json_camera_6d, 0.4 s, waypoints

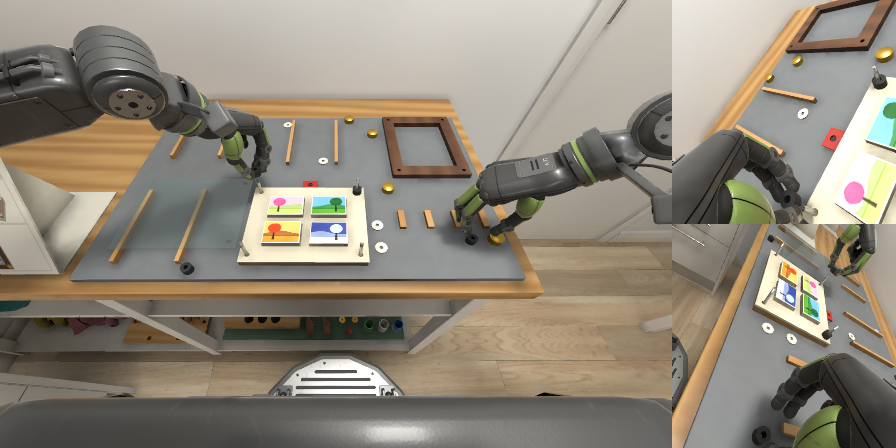R 243 4 426, 0 60 80, -96 -22 17, 29, tips 15 25 125, 24 68 125, 7 69 126, -10 40 66, -21 39 60. L -150 -100 466, 0 60 80, -50 70 -52, 9, tips 16 -37 124, 24 -61 125, 6 -60 125, -10 -43 56, -22 -41 51. Base. Head 0 54. Camera 409, 0 -59 -81
{"right": {"position": [0.243, 0.004, 0.426], "rotation": [-0.274, 0.770, -0.576, -0.962, -0.217, 0.168], "gripper": 0.029, "thumb": [0.015, 0.025, 0.125], "index": [0.024, 0.068, 0.125], "middle": [0.007, 0.069, 0.126], "ring": [-0.010, 0.040, 0.066], "little": [-0.021, 0.039, 0.060]}, "left": {"position": [-0.150, -0.100, 0.466], "rotation": [0.867, 0.402, -0.296, -0.499, 0.696, -0.517], "gripper": 0.009, "thumb": [0.016, -0.037, 0.124], "index": [0.024, -0.061, 0.125], "middle": [0.006, -0.060, 0.125], "ring": [-0.010, -0.043, 0.056], "little": [-0.022, -0.041, 0.051]}, "base": [0.000, 0.000, 0.000], "head": [-0.003, 0.942]}

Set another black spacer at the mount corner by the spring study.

{"right": {"position": [0.244, 0.009, 0.434], "rotation": [-0.270, 0.771, -0.576, -0.963, -0.214, 0.164], "gripper": 0.029, "thumb": [0.016, 0.025, 0.125], "index": [0.024, 0.068, 0.125], "middle": [0.007, 0.069, 0.126], "ring": [-0.010, 0.040, 0.065], "little": [-0.022, 0.039, 0.059]}, "left": {"position": [-0.151, -0.098, 0.468], "rotation": [0.866, 0.402, -0.296, -0.499, 0.695, -0.517], "gripper": 0.000, "thumb": [0.015, -0.048, 0.120], "index": [0.023, -0.055, 0.123], "middle": [0.006, -0.055, 0.122], "ring": [-0.010, -0.044, 0.056], "little": [-0.021, -0.041, 0.051]}, "base": [0.000, 0.000, 0.000], "head": [0.000, 0.941]}
